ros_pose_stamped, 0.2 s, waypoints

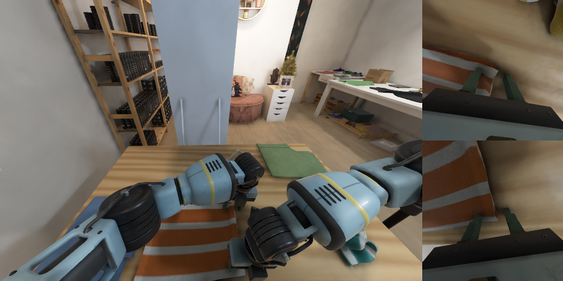R 329 -97 298, 0 15 -99, -1 -99 -15, 50. L 504 -100 298, 1 14 -99, -3 -99 -15, 50. Base. Head -3 34. Camera 210 -4 807, 82 -4 -57, -5 -100 0
right_pose: {position: {x: 0.3289, y: -0.0966, z: 0.2977}, orientation: {x: -0.997, y: 0.006, z: 0.000, w: 0.073}}
right_gripper: {position: 0.0496}
left_pose: {position: {x: 0.5036, y: -0.0997, z: 0.2981}, orientation: {x: -0.997, y: 0.014, z: -0.002, w: 0.073}}
left_gripper: {position: 0.0497}
base: {forward: 0.0000, left: 0.0000, turn_left: 0.000}
head: {pan: -0.051, tilt: 0.602}

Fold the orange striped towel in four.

right_pose: {position: {x: 0.3289, y: -0.0966, z: 0.2951}, orientation: {x: -0.997, y: 0.006, z: 0.000, w: 0.073}}
left_pose: {position: {x: 0.5036, y: -0.0998, z: 0.2953}, orientation: {x: -0.997, y: 0.014, z: -0.002, w: 0.073}}
base: {forward: -0.0001, left: 0.0001, turn_left: 0.000}
